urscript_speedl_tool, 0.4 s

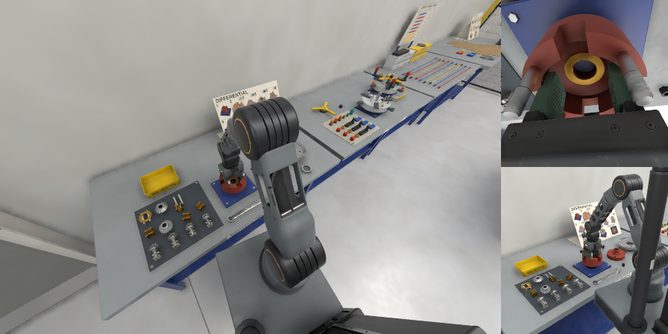R -82 632 453, 0 100 0, 82 0 57, 55. Base. Camera 1564, 0 77 63, 100 0 0

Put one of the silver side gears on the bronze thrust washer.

speedl(in_tool([0.001, -0.004, -0.050, 0.00, 0.00, 0.00]), a=5)
rq_move(105)
set_base([0.000, 0.000, 0.000])
